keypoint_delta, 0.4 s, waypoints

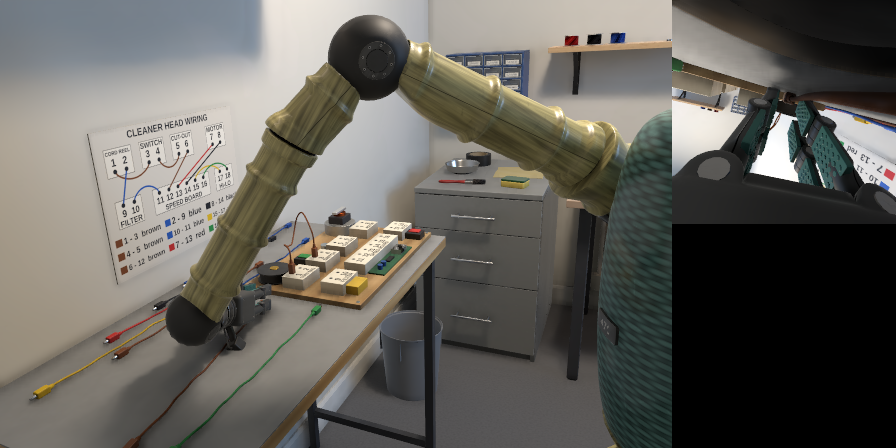R -186 470 1001, 28 30 91, -96 1 29, 23. Camera 499, -2 31 95, 100 6 0

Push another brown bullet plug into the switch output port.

R500503500478501507521501494
